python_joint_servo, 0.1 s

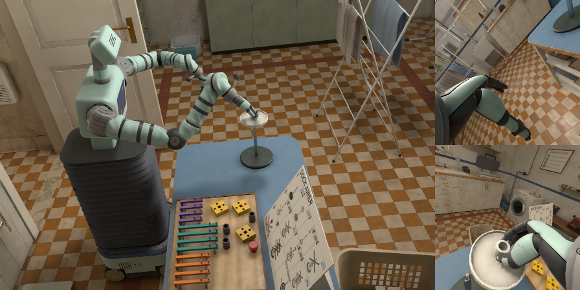R joints 73 21 -6 78 45 -131 126, 690 -215 290, 42 22 -88, 50 -87 2, 19, tips 12 24 104, 20 56 105, 5 55 105. L joints 50 66 -33 122 81 -101 88, 506 242 150, 0 0 -100, -100 0 0, 81, tips 13 10 103, 18 -89 104, 3 -90 105. Torso joints 222. Base. Camera 599 -1639 1256, -4 79 -61, 99 -3 -10
right.servo_j([1.278, 0.363, -0.110, 1.365, 0.777, -2.283, 2.204])
right.gripper.move(0.019)
right.move_thumb(0.012, 0.024, 0.104)
right.move_index(0.020, 0.056, 0.105)
right.move_middle(0.005, 0.055, 0.105)
left.servo_j([0.867, 1.148, -0.577, 2.132, 1.406, -1.762, 1.542])
left.gripper.move(0.081)
left.move_thumb(0.013, 0.010, 0.103)
left.move_index(0.018, -0.089, 0.104)
left.move_middle(0.003, -0.090, 0.105)
torso.move(0.222)
base.move(0.000, 0.000, 0.000)

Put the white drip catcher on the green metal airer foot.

right.servo_j([1.289, 0.328, -0.129, 1.345, 0.751, -2.277, 2.226])
right.gripper.move(0.004)
right.move_thumb(0.015, 0.045, 0.096)
right.move_index(0.018, 0.044, 0.101)
right.move_middle(0.005, 0.044, 0.100)
left.servo_j([0.866, 1.148, -0.577, 2.132, 1.406, -1.761, 1.541])
